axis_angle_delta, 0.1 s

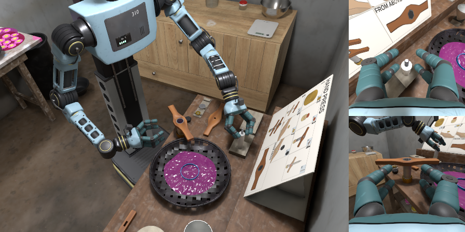R 382 -122 886, 33 94 0, 94 -33 0, 56, tips 19 -36 131, 19 36 131, -19 36 131, -19 -36 131. L 659 83 916, 73 -36 -58, -44 -90 1, 33, tips 19 25 130, 19 -24 130, -19 -24 130, -19 24 130. Base. Camera 1025 -522 1745, -55 42 -72, 67 74 -8

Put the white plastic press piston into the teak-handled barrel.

right position: 0.0 0.0 0.0; gripper: 5.6; thumb: 0.0 0.0 0.0; index: 0.0 0.0 0.0; middle: 0.0 0.0 0.0; ring: 0.0 0.0 0.0
left position: 0.1 -0.1 -0.3; rotation: 0.46 -0.81 0.35 0.1; gripper: 0.0; thumb: 0.0 -1.8 -0.6; index: 0.0 2.7 -1.0; middle: 0.0 2.7 -1.0; ring: 0.0 -2.7 -1.0
base: 0.0 0.0 0.0
